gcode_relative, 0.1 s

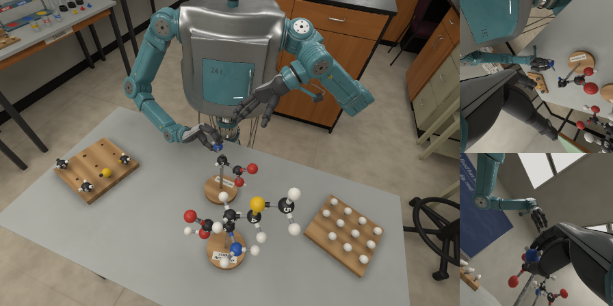R 392 -5 147, 57 81 -18, 0 22 98, 28, tips 16 25 124, 24 69 126, 6 68 125. L 450 95 333, 77 -45 -45, 64 62 46, 96, tips 15 11 123, 24 -105 124, 6 -105 126. Base. Camera 951 66 779, -64 -3 -77, -10 99 5

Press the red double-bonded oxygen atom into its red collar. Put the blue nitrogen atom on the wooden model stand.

T1 G91 G1 X7.9 Y2.9 Z3.8 A0.5 B-0.7 C1.0 S13.9
T2 G91 G1 X-0.4 Y0.7 Z2.5 A-0.6 B-0.4 C-1.3 S96.0
